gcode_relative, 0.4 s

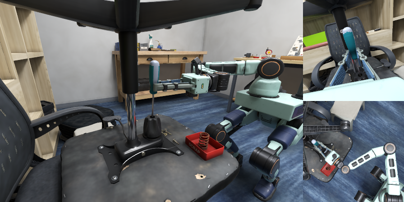R 696 -28 772, 99 -12 1, -12 -99 2, 21. Base. Camera 942 390 886, -45 -83 -33, -88 47 0

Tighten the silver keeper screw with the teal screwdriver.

G91 G1 X0.6 Y3.7 Z2.4 A0.2 B-0.3 C-14.5 S0.0
